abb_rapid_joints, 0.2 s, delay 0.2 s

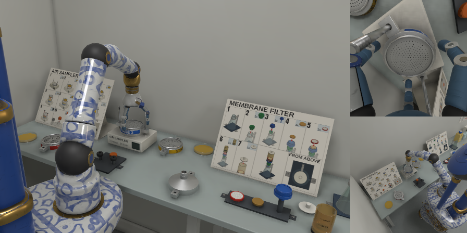R joints -33 34 -8 84 5 63 -110, 525 239 109, 0 0 -100, -69 72 0, 119, tips 0 -66 147, 59 34 147, -59 34 147. Torso joints 436. Base. Camera -411 -763 724, 72 58 -39, 64 -77 4
MoveAbsJ [-32.7,33.9,-8.1,83.7,5.1,62.5,-110.1], vmax, fine, tool0;
g_MoveTo 119.1;
Set_thumb [0.0,-66.4,146.7];
Set_index [59.3,34.1,147.0];
Set_middle [-58.8,33.9,146.8];
Set_torso [436.5];
Set_base [0.0,0.0,0.0];

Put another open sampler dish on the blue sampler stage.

MoveAbsJ [-27.6,32.3,-10.9,80.7,6.3,67.3,-105.6], vmax, fine, tool0;
g_MoveTo 108.0;
Set_thumb [0.0,-63.4,146.1];
Set_index [54.1,31.2,146.6];
Set_middle [-53.1,31.1,146.5];
Set_base [0.0,0.1,0.0];
